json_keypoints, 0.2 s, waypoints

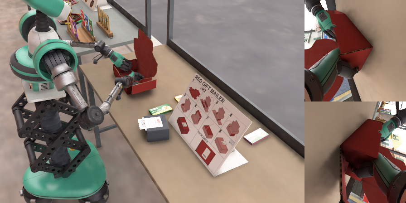R 527 -100 36, 87 -6 -50, 1 99 -10, 0, tips 17 40 124, 22 53 126, 3 50 125, -12 47 121, -27 48 108. L 527 124 34, 76 8 -64, -2 99 10, 8, tips 14 -38 122, 20 -62 124, 4 -61 124, -12 -61 122, -28 -63 109. Base. Camera -133 -1527 1111, 36 71 -61, 89 -46 0
{"right": {"points": [423.2, -93.0, 95.2, 527.1, -109.6, 36.8, 527.2, -89.7, 34.8], "thumb": [17.4, 40.1, 124.0], "index": [21.6, 53.3, 125.6], "middle": [3.3, 49.7, 125.3], "ring": [-12.3, 47.2, 121.1], "little": [-26.8, 47.5, 108.5]}, "left": {"points": [435.3, 114.4, 110.3, 526.8, 137.7, 35.0, 527.2, 109.8, 32.1], "thumb": [13.5, -38.2, 122.2], "index": [20.5, -61.8, 123.8], "middle": [3.9, -60.6, 124.0], "ring": [-12.2, -61.1, 121.8], "little": [-27.6, -62.9, 109.0]}, "base": [0.0, 0.0, 0.000]}

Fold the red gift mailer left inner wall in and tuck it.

{"right": {"points": [421.9, -94.7, 79.4, 528.8, -110.5, 26.3, 528.9, -90.6, 24.2], "thumb": [20.1, 73.9, 105.7], "index": [19.2, 33.4, 116.0], "middle": [4.6, 41.1, 120.3], "ring": [-11.6, 43.4, 119.4], "little": [-26.7, 47.4, 108.4]}, "left": {"points": [435.7, 116.7, 113.3, 529.5, 133.3, 39.6, 529.5, 113.2, 37.9], "thumb": [19.2, -66.5, 108.2], "index": [20.3, -47.3, 118.8], "middle": [4.9, -52.1, 120.7], "ring": [-12.2, -59.4, 121.7], "little": [-27.6, -61.3, 109.0]}, "base": [0.1, 0.0, 0.000]}
